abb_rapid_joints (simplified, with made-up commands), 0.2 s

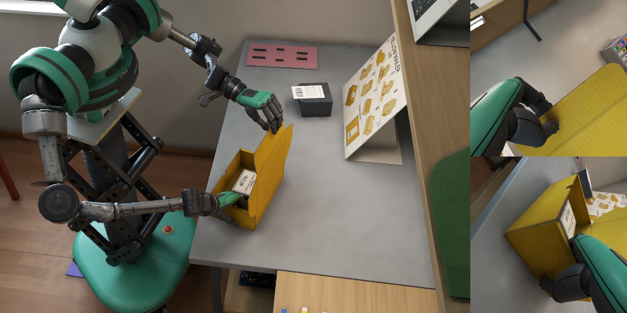R joints 35 45 -54 92 82 -40 -80, 504 -119 824, 47 7 -88, -4 100 6, 4, tips 15 40 124, 20 59 125, 3 58 125, -12 59 121, -28 58 109. L joints 42 33 -50 118 -4 -59 54, 560 32 1078, 62 -15 -77, -74 19 -64, 0, tips 16 -39 124, 21 -53 125, 5 -51 124, -13 -49 122, -27 -51 109. Torso joints 322. Base. Camera 868 -988 2000, -28 66 -70, 93 38 -1
T_ROB_R: MoveAbsJ [35.4,45.2,-54.1,92.0,81.6,-39.8,-79.6], v10, fine, tool0;
T_ROB_R: g_MoveTo 3.5;
T_ROB_R: Set_thumb [15.0,40.0,123.6];
T_ROB_R: Set_index [19.9,58.9,124.7];
T_ROB_R: Set_middle [3.1,58.3,125.1];
T_ROB_R: Set_ring [-12.1,59.0,120.9];
T_ROB_R: Set_little [-28.3,58.0,109.3];
T_ROB_L: MoveAbsJ [41.7,33.1,-50.2,118.3,-4.3,-59.4,53.6], v10, fine, tool0;
T_ROB_L: g_MoveTo 0.0;
T_ROB_L: Set_thumb [16.1,-38.6,123.7];
T_ROB_L: Set_index [20.5,-53.4,125.0];
T_ROB_L: Set_middle [4.9,-51.0,123.6];
T_ROB_L: Set_ring [-12.8,-49.0,122.1];
T_ROB_L: Set_little [-27.2,-50.8,109.1];
Set_torso [321.9];
Set_base [0.0,0.0,0.0];

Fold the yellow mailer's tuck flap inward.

T_ROB_R: MoveAbsJ [35.4,45.2,-54.0,92.0,81.7,-39.8,-79.5], v10, fine, tool0;
T_ROB_R: g_MoveTo 0.0;
T_ROB_R: Set_thumb [18.7,66.1,110.9];
T_ROB_R: Set_index [19.9,44.8,119.3];
T_ROB_R: Set_middle [4.1,47.7,120.3];
T_ROB_R: Set_ring [-11.8,56.9,120.1];
T_ROB_R: Set_little [-27.1,55.1,108.4];
T_ROB_L: MoveAbsJ [29.3,34.6,-50.7,120.7,-31.9,-48.8,67.6], v300, fine, tool0;
T_ROB_L: Set_thumb [18.6,-66.6,110.1];
T_ROB_L: Set_index [19.6,-37.2,117.9];
T_ROB_L: Set_middle [4.6,-45.6,120.9];
T_ROB_L: Set_ring [-12.2,-46.7,121.0];
T_ROB_L: Set_little [-27.1,-49.6,108.8];
Set_torso [320.9];
Set_base [-0.1,-0.1,0.0];
